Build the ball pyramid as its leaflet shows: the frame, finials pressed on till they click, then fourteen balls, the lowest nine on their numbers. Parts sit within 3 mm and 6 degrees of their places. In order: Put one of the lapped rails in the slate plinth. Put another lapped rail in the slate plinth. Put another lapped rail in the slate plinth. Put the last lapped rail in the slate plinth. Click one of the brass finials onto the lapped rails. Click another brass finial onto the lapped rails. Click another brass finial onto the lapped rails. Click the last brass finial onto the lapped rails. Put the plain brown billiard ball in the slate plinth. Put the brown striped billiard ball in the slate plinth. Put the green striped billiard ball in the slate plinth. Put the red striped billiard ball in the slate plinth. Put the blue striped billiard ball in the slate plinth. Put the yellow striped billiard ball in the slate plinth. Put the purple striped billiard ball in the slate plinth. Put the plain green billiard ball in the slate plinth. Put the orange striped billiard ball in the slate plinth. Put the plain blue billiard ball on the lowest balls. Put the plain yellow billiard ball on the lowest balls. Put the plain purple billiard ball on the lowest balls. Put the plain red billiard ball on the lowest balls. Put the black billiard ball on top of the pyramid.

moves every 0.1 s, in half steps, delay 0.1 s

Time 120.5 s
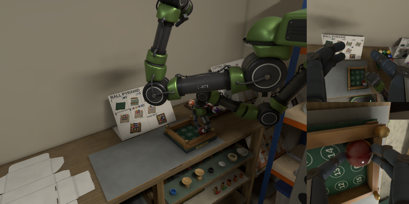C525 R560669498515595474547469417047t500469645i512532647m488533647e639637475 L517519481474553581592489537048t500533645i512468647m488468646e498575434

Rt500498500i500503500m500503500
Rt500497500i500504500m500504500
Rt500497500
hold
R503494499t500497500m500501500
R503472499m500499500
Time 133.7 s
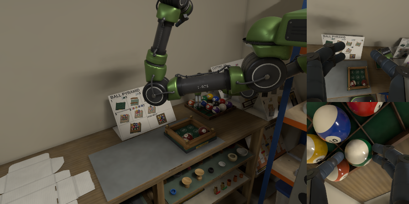C525 R572674592500600500491500400052t500465646i512534647m488534647e632615513 L517519481474553581592489537048t500533645i512468647m488468646e498575433

Rt500506498i500496499m500496499
Rt500516496i500488498m500488498
Rt500525491i500481495m500481495
R503494499t500527491i500478494m500478494
R503472499i500477494m500477494
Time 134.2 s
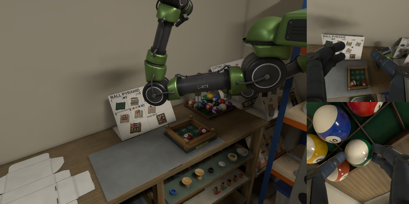C525 R572674592500600500491500400046t500469645i512532647m488533647e632615513 L517519481474553581592489537048t500533645i512468647m488468646e498575433

R503442499
R503408497
R502388490499498502500
R493396461496490500500
R486418429491484501500
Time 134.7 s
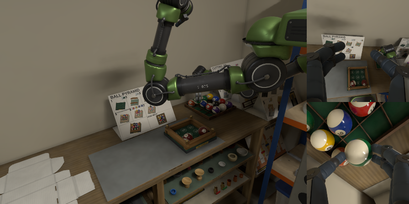C525 R572658591500600500492500400045t500469645i512532647m488532647e632615513 L517519481474553581592489537048t500533645i512468647m488468646e498575433

R480452399489478500500
R475478382487476500500
R474494375485474499500
R472500374484472498500
R472500374484472498500
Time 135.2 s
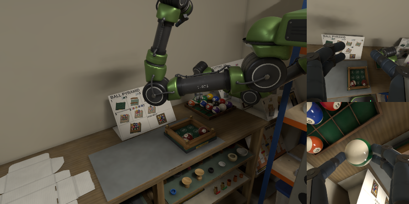C525 R567650568500600492509492401045t500469645i512532647m488532647e632621505 L517519481474553581592489537048t500533645i512468647m488468646e498575433

R472500374486472497500
R474500375486474497500
R472500374484474496500
R472500374484474496500
R472498374485474494500
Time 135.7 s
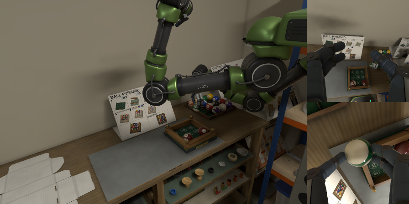C525 R560650540506598481529481406045t500469645i512532647m488532647e631626494 L517519481474553581592489537048t500533645i512468647m488468646e498575433

R473502377487474495500
R474508380487474495500
R478536398489478496500
R484564424491484497500
R493578457494490498500
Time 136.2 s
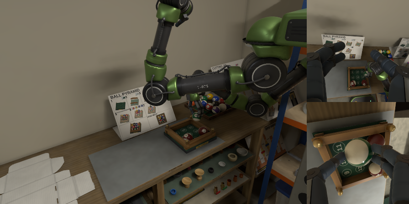C525 R554654514514596474545471415045t500469645i512532647m488532647e629628484 L517519481474553581592489537048t500533645i512468647m488468646e498575434

R499572480
R502554494
R503538499
R503520499
hold
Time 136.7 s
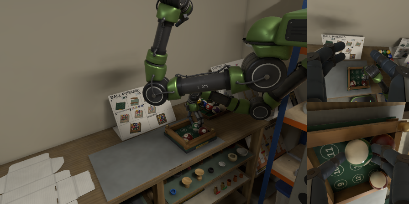C525 R553668510516595473547469418045t500469645i512532647m488532647e631631481 L517519481474553581592489537048t500533645i512468647m488468646e498575434

hold
hold
Rt500519495i500483496m500483496
R502498501500498500500t500506499i500494499m500494499
Rt500499500i500501500m500501500
Rt500498500i500502500m500502500
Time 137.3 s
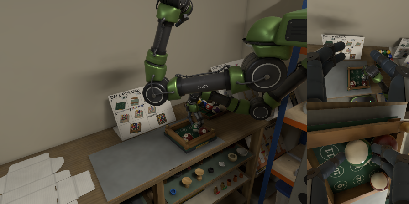C525 R553669510516595473548469418047t500468645i512532647m488533647e632631481 L517519481474553581592489537048t500533645i512468647m488468646e498575434

Rt500497500i500503500m500503500
Rt500497500i500504500m500504500
hold
R504494500t500498500i500502500m500502500
R504472500
R507450505502502501500
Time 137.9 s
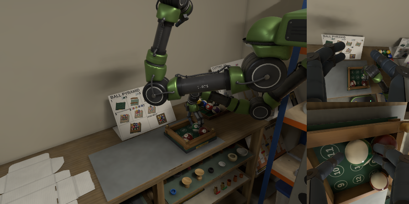C525 R553668510516595473548469418055t500464645i512537647m488536647e632631481 L517519481474553581592489537048t500533645i512468647m488468646e498575434

R522440534503514503500t500499500
R542448565507526505500
R558466592509534503500t500499501
R566484605511538504500t500499501
R566494610512540502500
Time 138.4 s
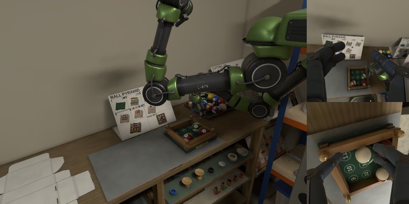C525 R560658522509597476535474410057t500463645i512537647m488537647e633631485 L517519481474553581592489537048t500533645i512468647m488468646e498575434

R568498610514542503500
R566498610515542501500
R567498608515542501500
R566498610515542501500
R566498610515542499500
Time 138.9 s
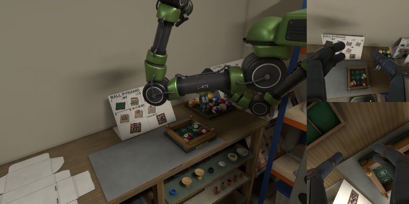C525 R574658547501599484505484401057t500462646i512537647m488537647e639632492 L517519481474553581592489537048t500533645i512468647m488468646e498575434

R566498610515542499500
R566498610514542497500
R566498610514542497500
R565502607514540497500
R556520595512536496500
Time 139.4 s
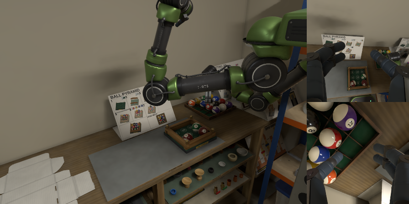C525 R587658572498600494473494404057t500462646i512537647m488537647e642630501 L517519481474553581592489537048t500533645i512468647m488468646e498575433

R548538577510528495500
R531552548508518496500
R516552521
R505536504
hold
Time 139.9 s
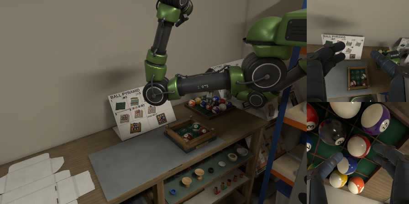C525 R595667586500600500457500410057t500462646i512537647m488537647e644628506 L517519481474553581592489537048t500533645i512468647m488468646e498575433

hold
R503500499
hold
hold
R503512499
R503522499
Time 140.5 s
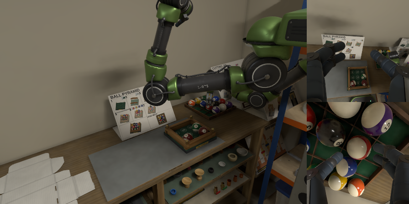C525 R595668586500600500457500410057t500462646i512537647m488537647e644628506 L517519481474553581592489537048t500533645i512468647m488468646e498575433

R503530497
R503528497
R503520497
hold
hold
